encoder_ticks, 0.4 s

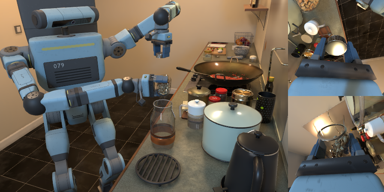R joints 73 -9 -84 78 -9 -29 6, 588 342 266, 54 84 0, -23 15 -96, 63. L joints -17 120 32 118 121 -87 145, 448 398 380, 0 0 -100, -96 -26 0, 52. Torso joints 341. Camera 1445 -132 640, -84 36 -40, 41 91 -3
2879,1946,1093,2939,1941,1720,2111,63,1858,3417,2414,3390,3427,1060,3701,52,341

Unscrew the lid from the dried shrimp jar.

2851,1948,1137,2940,1977,1731,2159,53,1859,3417,2414,3390,3429,1059,3701,42,340
